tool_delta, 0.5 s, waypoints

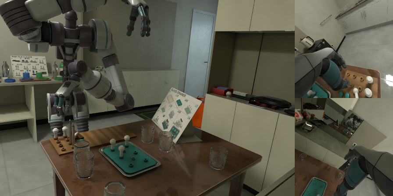R -47 -48 928, 0 100 0, 53 0 -85, 119, tips 21 -14 152, 30 130 154, 6 130 155. L -422 376 1086, 0 100 1, 17 -1 99, 41, tips 21 -27 153, 33 -89 155, 9 -89 155. Base. Camera 572, 2 24 97, 100 -7 0

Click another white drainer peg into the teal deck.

R500500500t500500500 L573523565499501504501t500500500i500499500m500500500 B500500500
